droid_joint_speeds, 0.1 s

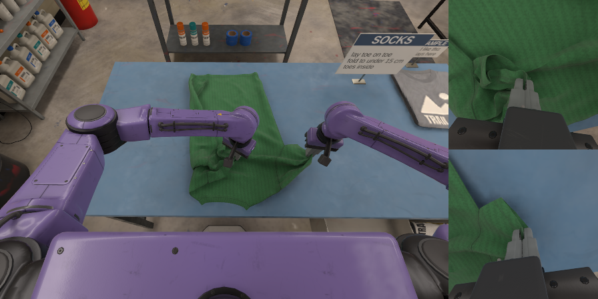R joints 53 74 107 120 -82 -92 83, 418 -303 918, 5 0 -100, -16 -99 -1, 5. L joints 74 12 82 94 -79 -97 80, 415 -46 900, 4 1 -100, -56 -83 -3, 3. Torso joints 839. Base. Head 0 63. Camera 113 -1 1535, 45 0 -89, 0 -100 0

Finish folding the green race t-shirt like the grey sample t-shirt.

[0.00, 0.01, 0.00, 0.00, 0.00, 0.00, -0.01, 0.96, -0.06, -0.04, -0.03, -0.04, -0.14, 0.05, -0.06, 1.00, -0.002, 0.000, 0.000, 0.00, 0.00, 0.00]
